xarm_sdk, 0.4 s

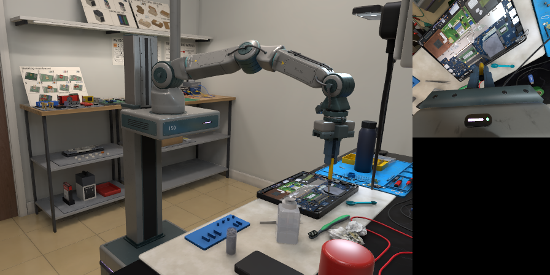R 767 71 134, 2 0 -100, 50 87 1, 10. Base. Camera 1150 -848 409, -69 69 -23, 70 71 2
arm.set_servo_cartesian([766.6, 70.6, 134.1, 179.5, 0.8, 150.0])
arm.set_gripper_position(80)
base.move(0.0, 0.0, 0.0)

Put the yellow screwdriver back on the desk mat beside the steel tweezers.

arm.set_servo_cartesian([765.6, 66.1, 134.7, 180.2, 1.1, 200.6])
arm.set_gripper_position(0)
